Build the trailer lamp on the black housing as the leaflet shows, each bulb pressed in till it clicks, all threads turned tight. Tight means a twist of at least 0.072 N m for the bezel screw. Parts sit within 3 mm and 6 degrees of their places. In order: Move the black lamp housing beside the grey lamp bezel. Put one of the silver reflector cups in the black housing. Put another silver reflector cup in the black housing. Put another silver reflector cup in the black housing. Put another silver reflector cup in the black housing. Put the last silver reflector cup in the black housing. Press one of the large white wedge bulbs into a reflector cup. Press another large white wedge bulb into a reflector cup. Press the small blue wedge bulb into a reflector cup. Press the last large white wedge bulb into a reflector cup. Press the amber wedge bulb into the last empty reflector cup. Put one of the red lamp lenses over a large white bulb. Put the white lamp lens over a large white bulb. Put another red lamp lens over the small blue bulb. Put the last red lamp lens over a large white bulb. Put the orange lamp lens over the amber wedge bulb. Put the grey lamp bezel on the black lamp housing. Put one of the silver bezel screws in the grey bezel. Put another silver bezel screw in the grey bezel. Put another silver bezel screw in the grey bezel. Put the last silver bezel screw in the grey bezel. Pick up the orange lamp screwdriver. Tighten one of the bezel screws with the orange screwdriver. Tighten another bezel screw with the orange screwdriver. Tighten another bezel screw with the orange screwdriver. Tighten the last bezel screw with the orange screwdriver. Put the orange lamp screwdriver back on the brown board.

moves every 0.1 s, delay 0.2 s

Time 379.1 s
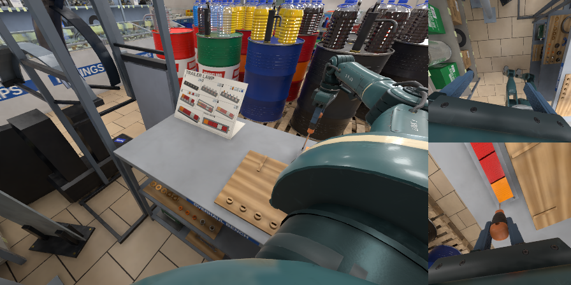C540 R606596400500600500452500412031e596543326 L372533243500600500577500564110e386508175 E460540

R500500500500447500500
R500500500500447500500
R500499500500447500500
R500499500500448500500
R500500500500448500500
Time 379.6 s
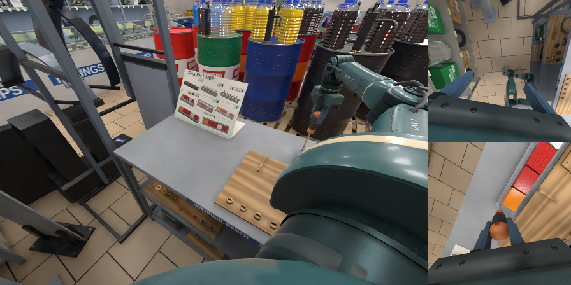C540 R606596400500600501546501411031e596543326 L372533243500600500577500564110e386508175 E460540

R500500500499447500500
R500500500499447500500
R500500500500447500500
R500500500500447500500
R500499500499447500500
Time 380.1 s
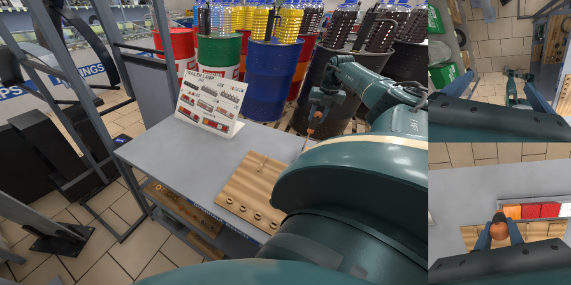C540 R606596400500600501599500489031e596543326 L372533243500600500577500564110e386508175 E460540

R500499500499447501500
R500500500499447501500
R500500500500447500500
R500500500500447500500
R500500500500447500500
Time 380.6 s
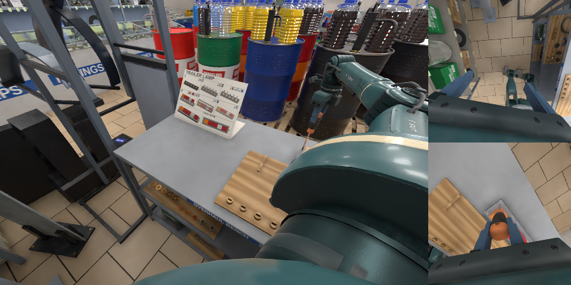C540 R606596400500600500564500577031e595543326 L372533243500600500577500564110e386508175 E460540

R499500500499447500500
R500500499499447500500
R500500500500451501500
R501503500500469500500
R500506500500492500500
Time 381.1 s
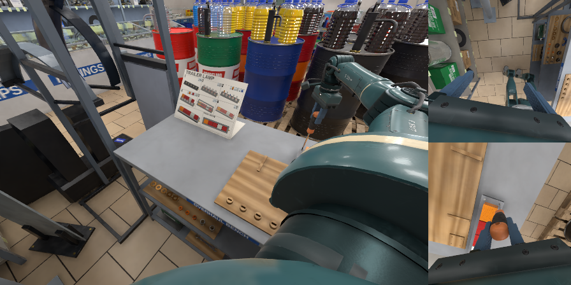C540 R606596400500600500478500598031e595543326 L372533243500600500577500564110e386508175 E460540

R499506500500520500500
R500504500500542500500
R500504501500551500500
R500504501500553500500
R499504501500554500500
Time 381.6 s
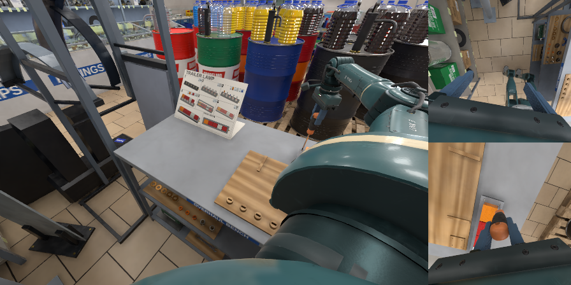C540 R607597400500600500523500597031e595544326 L372533244500600500577500564110e386508175 E460540

R500504500500555500500
R500504500500554500500
R500504501500554500500
R499504501500554499500
R499504501500554499500
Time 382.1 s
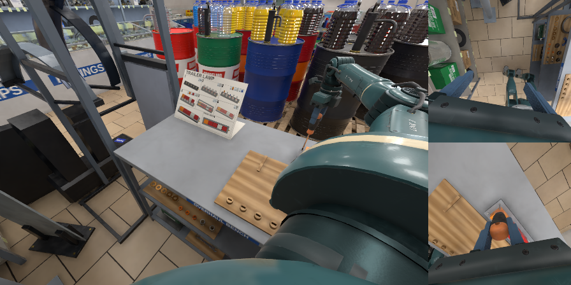C540 R607597400499600500594501535031e595544326 L372533243500600500577500564110e386508175 E460540

R500504500501554500500
R501504500501554500500
R500504501500554500500
R500504501500554499500
R500504501500554499500
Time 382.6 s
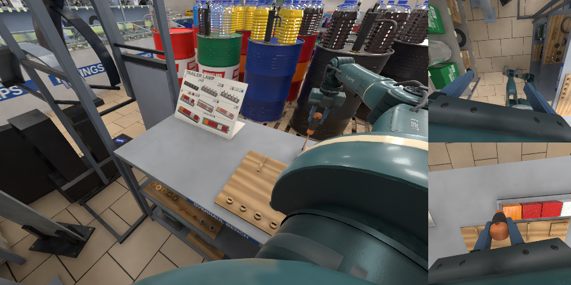C540 R606597400500600501575501434031e596543326 L372533243500600500577500564110e386508175 E460540

R501504501500554500500
R501504501500554500500
R500504500500554499500
R500505500500554499500
R500505500500554499500
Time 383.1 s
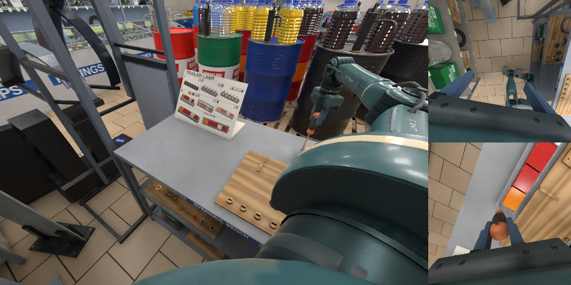C540 R606597401500600501496501400031e596543326 L372533244500600500577500564110e386508175 E460540

R500505500500554500500
R500505500500554500500
R500505500500553500500
R500505501499550500500
R500505501499532500500
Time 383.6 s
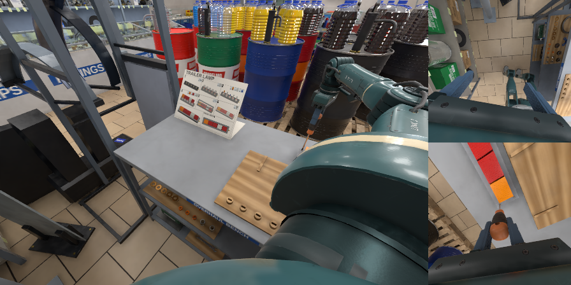C540 R606597401500600501411501455031e596543326 L372533244500600500577500564110e386508176 E460540

R500505500499513500500
hold
hold
R500501500
R500498500499497500500
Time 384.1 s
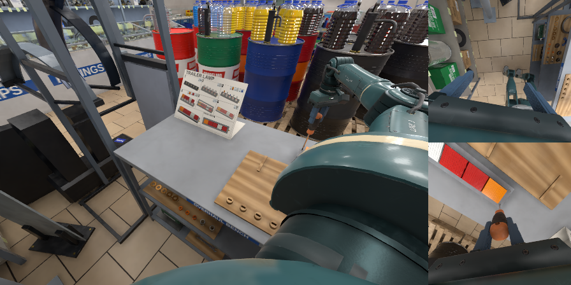C540 R607597401500600500404500474031e595544326 L372533244500600500577500564110e386508175 E460540

R500497500500479500500
R500497499500459500500
R500498499500449500500
R499500500499447500500
R500500500499447500500
